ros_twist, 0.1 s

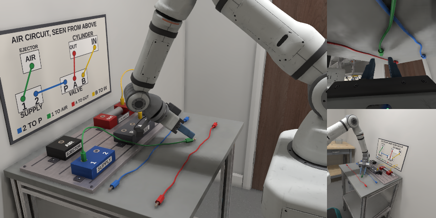R 450 -95 38, -48 -58 -66, 78 -63 -1, 32. Base. Camera 110 782 495, 41 -84 -37, -90 -43 -1

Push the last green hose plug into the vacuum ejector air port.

twist: {linear: {x: 0.002, y: 0.000, z: -0.056}, angular: {x: -0.01, y: 0.01, z: -0.13}}
gripper: {position: 0.032}
cmd_vel: {linear: {x: 0.000, y: 0.000}, angular: {z: 0.00}}
